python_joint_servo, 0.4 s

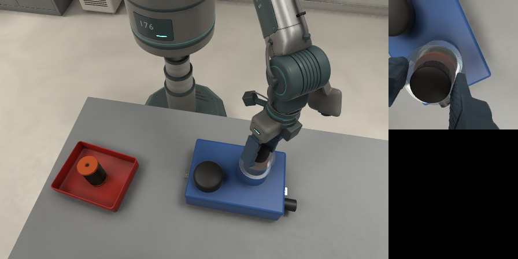R joints -44 56 70 0 53 -11, 529 480 196, 1 1 -100, -82 57 0, 53. Torso joints 299. Base. Camera 877 441 790, -48 -20 -85, -35 94 -3
arm.servo_j([-0.768, 0.983, 1.221, -0.003, 0.923, -0.196])
arm.gripper.move(0.053)
torso.move(0.299)
base.move(0.000, 0.000, 0.000)

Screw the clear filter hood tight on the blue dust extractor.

arm.servo_j([-0.744, 0.948, 1.296, -0.001, 0.895, -1.207])
